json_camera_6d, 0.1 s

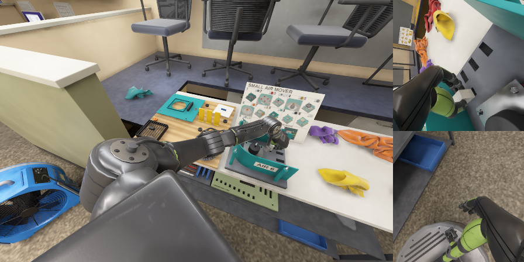R 259 782 531, -32 1 95, 83 47 28, 96, tips 15 -12 123, 21 106 124, 4 106 125, -13 107 122, -28 104 102. L 421 80 743, 5 30 95, -93 -34 15, 17, tips 15 -29 124, 23 -62 126, 7 -61 125, -10 -43 56, -22 -42 51. Base. Head 50 47. Camera 1424, 0 -69 -73
{"right": {"position": [0.259, 0.782, 0.531], "rotation": [0.446, -0.880, 0.161, 0.834, 0.474, 0.281], "gripper": 0.096, "thumb": [0.015, -0.012, 0.123], "index": [0.021, 0.106, 0.124], "middle": [0.004, 0.106, 0.125], "ring": [-0.013, 0.107, 0.122], "little": [-0.028, 0.104, 0.102]}, "left": {"position": [0.421, 0.080, 0.743], "rotation": [-0.367, 0.894, -0.259, -0.929, -0.337, 0.154], "gripper": 0.017, "thumb": [0.015, -0.029, 0.124], "index": [0.023, -0.062, 0.126], "middle": [0.007, -0.061, 0.125], "ring": [-0.010, -0.043, 0.056], "little": [-0.022, -0.042, 0.051]}, "base": [0.000, 0.000, 0.000], "head": [0.877, 0.813]}

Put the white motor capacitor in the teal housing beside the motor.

{"right": {"position": [0.259, 0.782, 0.531], "rotation": [0.446, -0.880, 0.161, 0.834, 0.474, 0.281], "gripper": 0.096, "thumb": [0.015, -0.012, 0.123], "index": [0.021, 0.106, 0.124], "middle": [0.004, 0.106, 0.125], "ring": [-0.013, 0.107, 0.122], "little": [-0.028, 0.104, 0.102]}, "left": {"position": [0.423, 0.081, 0.745], "rotation": [-0.367, 0.889, -0.275, -0.929, -0.334, 0.159], "gripper": 0.003, "thumb": [0.016, -0.046, 0.119], "index": [0.022, -0.052, 0.123], "middle": [0.006, -0.052, 0.121], "ring": [-0.011, -0.043, 0.055], "little": [-0.022, -0.042, 0.051]}, "base": [0.000, 0.000, 0.000], "head": [0.877, 0.813]}
